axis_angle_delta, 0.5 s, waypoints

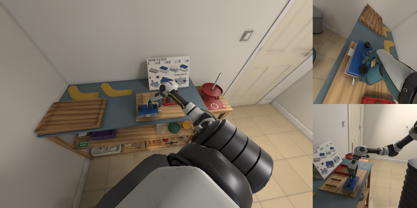R 450 -389 892, 0 -1 -100, 69 72 -1, 37, tips 15 21 124, 23 73 125, 6 73 125, -10 40 66, -21 39 59. Base. Head -41 50. Camera 50 -56 1539, 49 -42 -77, -65 -76 0

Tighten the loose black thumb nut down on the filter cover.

position: 0.0 0.0 0.2; rotation: 0.30 -0.08 0.95 2.0; gripper: 2.9; thumb: 0.0 0.4 0.0; index: 0.0 -0.4 0.0; middle: 0.0 -0.5 0.0; ring: 0.0 0.0 0.0; little: 0.0 0.0 0.0
base: 0.0 0.0 0.0
